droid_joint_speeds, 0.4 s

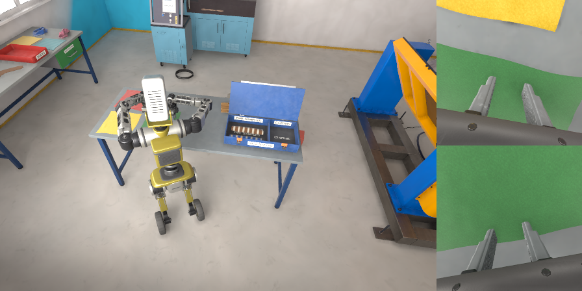R joints 78 39 -82 98 -99 92 -1, 455 -157 33, -1 0 -100, 86 -50 -1, 40. L joints 100 -1 -126 48 -58 71 101, 565 33 33, 0 0 -100, 87 -50 0, 41. Torso joints 331. Base. Camera -1125 105 1386, 63 -27 -73, -37 -93 2

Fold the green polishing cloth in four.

[-0.09, -0.02, -0.05, -0.05, -0.08, -0.10, -0.04, 0.64, -0.09, -0.03, -0.02, -0.06, -0.02, -0.04, -0.02, 0.63, 0.000, 0.000, 0.000, 0.000]
